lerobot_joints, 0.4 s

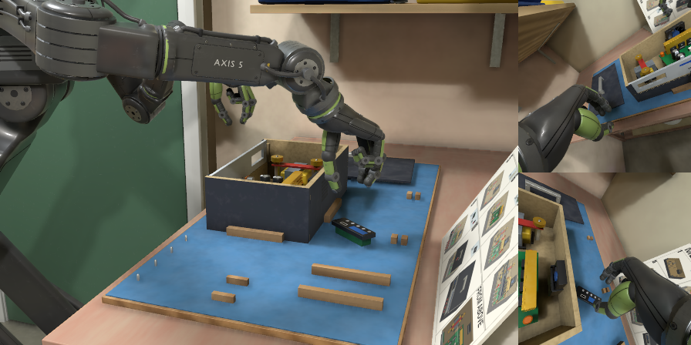R joints 69 59 -78 77 88 -42 -12, 593 -359 111, 6 1 -100, 90 43 6, 41, tips 15 19 124, 24 75 125, 6 75 125, -10 40 66, -21 39 60. L joints 26 16 -46 129 0 -98 41, 422 40 136, 17 -3 -98, -97 17 -18, 18, tips 15 -31 124, 24 -63 126, 6 -63 125, -10 -40 66, -22 -39 59. Torso joints 428. Base. Camera 384 -1222 390, 7 95 -29, 100 -7 -1
{"right_j1.pos": 68.9, "right_j2.pos": 59.4, "right_j3.pos": -77.5, "right_j4.pos": 76.7, "right_j5.pos": 87.7, "right_j6.pos": -42.0, "right_j7.pos": -12.2, "right_grip.pos": 43, "right_thumb_x.pos": 15.2, "right_thumb_y.pos": 18.8, "right_thumb_z.pos": 124.1, "right_index_x.pos": 23.8, "right_index_y.pos": 75.1, "right_index_z.pos": 125.4, "right_middle_x.pos": 6.0, "right_middle_y.pos": 74.8, "right_middle_z.pos": 125.1, "right_ring_x.pos": -9.8, "right_ring_y.pos": 40.1, "right_ring_z.pos": 66.0, "right_little_x.pos": -21.1, "right_little_y.pos": 38.9, "right_little_z.pos": 59.5, "left_j1.pos": 25.6, "left_j2.pos": 15.8, "left_j3.pos": -45.8, "left_j4.pos": 129.1, "left_j5.pos": 0.4, "left_j6.pos": -97.8, "left_j7.pos": 40.9, "left_grip.pos": 18, "left_thumb_x.pos": 15.3, "left_thumb_y.pos": -30.7, "left_thumb_z.pos": 124.2, "left_index_x.pos": 24.1, "left_index_y.pos": -63.3, "left_index_z.pos": 125.6, "left_middle_x.pos": 6.1, "left_middle_y.pos": -63.2, "left_middle_z.pos": 125.2, "left_ring_x.pos": -9.8, "left_ring_y.pos": -39.9, "left_ring_z.pos": 66.1, "left_little_x.pos": -21.7, "left_little_y.pos": -39.3, "left_little_z.pos": 59.4, "t1.pos": 427.9, "forward.pos": 0.0, "left.pos": 0.0, "turn_left.pos": 0.0}

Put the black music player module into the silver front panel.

{"right_j1.pos": 64.7, "right_j2.pos": 54.0, "right_j3.pos": -76.6, "right_j4.pos": 66.8, "right_j5.pos": 92.0, "right_j6.pos": -41.2, "right_j7.pos": -20.3, "right_grip.pos": 42, "right_thumb_x.pos": 15.3, "right_thumb_y.pos": 18.8, "right_thumb_z.pos": 124.1, "right_index_x.pos": 23.8, "right_index_y.pos": 75.1, "right_index_z.pos": 125.1, "right_middle_x.pos": 5.9, "right_middle_y.pos": 74.9, "right_middle_z.pos": 125.0, "right_ring_x.pos": -9.8, "right_ring_y.pos": 40.2, "right_ring_z.pos": 66.0, "right_little_x.pos": -20.9, "right_little_y.pos": 38.9, "right_little_z.pos": 59.5, "left_j1.pos": 25.6, "left_j2.pos": 15.8, "left_j3.pos": -45.8, "left_j4.pos": 129.3, "left_j5.pos": 0.4, "left_j6.pos": -97.9, "left_j7.pos": 40.9, "left_grip.pos": 18, "left_thumb_x.pos": 15.3, "left_thumb_y.pos": -30.4, "left_thumb_z.pos": 124.2, "left_index_x.pos": 24.1, "left_index_y.pos": -63.2, "left_index_z.pos": 125.6, "left_middle_x.pos": 6.1, "left_middle_y.pos": -63.3, "left_middle_z.pos": 125.2, "left_ring_x.pos": -9.9, "left_ring_y.pos": -39.9, "left_ring_z.pos": 66.2, "left_little_x.pos": -21.2, "left_little_y.pos": -39.1, "left_little_z.pos": 59.5, "t1.pos": 427.9, "forward.pos": 0.0, "left.pos": 0.1, "turn_left.pos": 0.0}
